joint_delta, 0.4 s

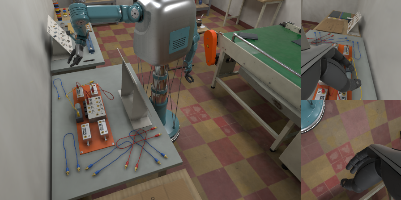R joints -14 15 -3 33 1 -23 2, -21 -415 603, -68 -22 -70, 73 -11 -67, 25, tips 15 27 124, 21 67 125, 4 67 126. L joints -19 103 -19 115 -113 98 53, 186 623 1094, 9 74 -66, 99 0 13, 14, tips 15 -26 124, 16 -67 125, 7 -44 75. Torso joints 469. Base. Camera -1013 935 1795, 57 -48 -67, -63 -78 2

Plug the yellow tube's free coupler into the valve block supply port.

R498500501503498500502501t500500500i500500500m500500499 L504504492501502494501499t500500500i500500500m500500500 B592447503
